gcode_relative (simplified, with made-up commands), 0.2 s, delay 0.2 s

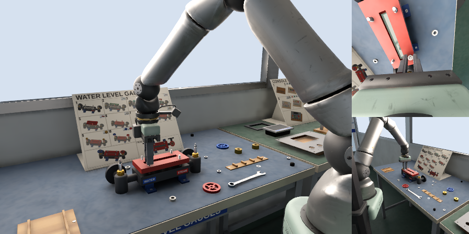R 493 -240 948, 0 0 -100, -43 90 1, 14. Camera 321 472 1262, 12 -96 -24, -99 -12 0

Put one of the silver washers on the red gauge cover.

G91 G1 X-0.4 Y-0.5 Z0.0 A0.0 B0.0 C0.0 S9.5
